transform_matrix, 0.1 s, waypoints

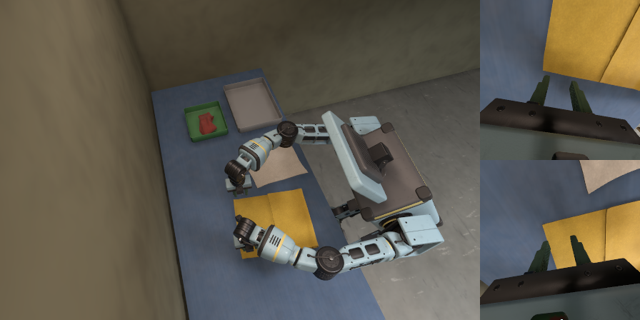R 653 -123 903, -7 1 -100, -100 1 7, 40. L 655 136 901, -8 1 -100, -100 0 8, 40. Base. Camera 714 537 2179, -6 -55 -83, -99 16 -4
right matrix: -0.006 -0.998 -0.070 0.653 -1.000 0.005 0.011 -0.123 -0.010 0.070 -0.998 0.903; gripper: 0.040
left matrix: 0.001 -0.997 -0.075 0.655 -1.000 -0.002 0.006 0.136 -0.007 0.075 -0.997 0.901; gripper: 0.040
base: 0.000 0.000 0.000

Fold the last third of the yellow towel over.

right matrix: -0.007 -0.997 -0.079 0.653 -1.000 0.006 0.008 -0.123 -0.008 0.079 -0.997 0.903
left matrix: 0.002 -0.997 -0.083 0.655 -1.000 -0.002 0.003 0.137 -0.003 0.083 -0.997 0.901
